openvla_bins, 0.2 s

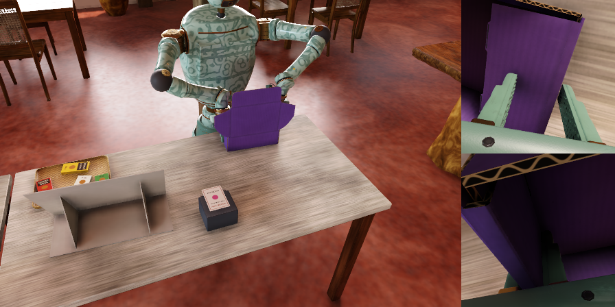R -28 -68 1651, 9 95 31, 97 -16 20, 9. L 188 -164 1680, -26 78 57, 93 4 38, 47. Base. Camera 1020, 1 -77 -63

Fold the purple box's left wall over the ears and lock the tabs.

128 128 128 128 128 128 16 129 135 135 134 147 104 94 128 128 128
